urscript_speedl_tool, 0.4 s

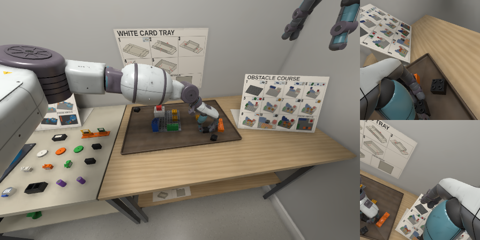R 310 38 346, 0 100 0, 3 0 100, 119, tips 21 -14 152, 30 130 154, 6 130 155. L 148 473 467, 0 100 0, -99 0 -15, 30, tips 21 -29 154, 29 -79 155, 6 -80 155. Base. Head 2 41. Camera 505, 0 66 75, 100 0 0

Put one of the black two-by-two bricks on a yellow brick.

speedl(in_tool([0.000, 0.000, 0.000, 0.00, 0.00, 0.00]), a=5) # right
rq_move(0) # right
set_thumb([0.000, 0.000, 0.000]) # right
set_index([0.000, 0.000, 0.000]) # right
set_middle([0.000, 0.000, 0.000]) # right
speedl(in_tool([-0.048, 0.067, -0.119, -0.01, 0.00, 0.03]), a=5) # left
rq_move(231) # left
set_thumb([0.005, -0.062, -0.018]) # left
set_index([0.000, 0.041, -0.013]) # left
set_middle([0.000, 0.012, -0.007]) # left
set_base([0.000, 0.000, 0.000])
set_head([0.00, 0.00])
